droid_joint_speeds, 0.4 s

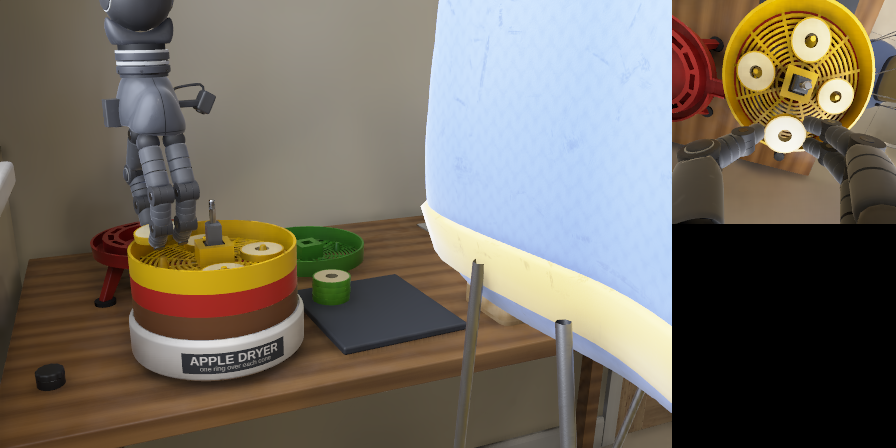R joints 103 -4 -112 97 -66 10 4, 633 230 177, -1 -1 -100, -99 -12 1, 48, tips 0 -36 176, 15 34 178, -15 36 178. Torso joints 769. Base. Camera -141 389 400, 85 -44 -28, -46 -89 0

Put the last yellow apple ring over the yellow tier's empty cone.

[-0.03, 0.00, -0.02, 0.00, 0.01, -0.03, 0.00, 0.78, 0.000, 0.000, 0.000, 0.000, 0.000, 0.000, 0.000, 0.000, 0.000, 0.000, 0.000, 0.000, 0.000]
